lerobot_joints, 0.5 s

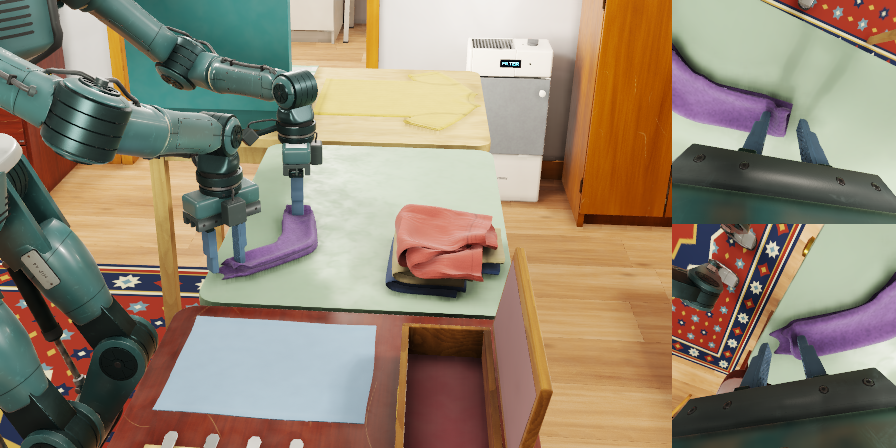R joints 72 17 -106 92 -109 69 -57, 404 -27 766, 1 2 -100, 67 74 2, 38. L joints 35 31 -45 88 46 -93 48, 470 206 764, 1 -3 -100, -21 98 -3, 38. Torso joints 405. Base. Camera 778 -1211 1414, -15 89 -43, 99 16 0
{"right_j1.pos": 72.3, "right_j2.pos": 17.2, "right_j3.pos": -106.1, "right_j4.pos": 91.6, "right_j5.pos": -109.1, "right_j6.pos": 69.0, "right_j7.pos": -57.5, "right_grip.pos": 34, "left_j1.pos": 34.6, "left_j2.pos": 30.8, "left_j3.pos": -44.7, "left_j4.pos": 87.6, "left_j5.pos": 45.7, "left_j6.pos": -93.3, "left_j7.pos": 47.8, "left_grip.pos": 34, "t1.pos": 404.8, "forward.pos": 0.0, "left.pos": 0.0, "turn_left.pos": 0.0}

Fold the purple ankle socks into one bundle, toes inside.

{"right_j1.pos": 71.1, "right_j2.pos": 21.1, "right_j3.pos": -107.9, "right_j4.pos": 96.6, "right_j5.pos": -117.0, "right_j6.pos": 61.8, "right_j7.pos": -53.1, "right_grip.pos": 34, "left_j1.pos": 30.8, "left_j2.pos": 32.9, "left_j3.pos": -40.8, "left_j4.pos": 87.8, "left_j5.pos": 50.2, "left_j6.pos": -86.6, "left_j7.pos": 43.8, "left_grip.pos": 34, "t1.pos": 405.5, "forward.pos": 0.0, "left.pos": 0.0, "turn_left.pos": 0.0}
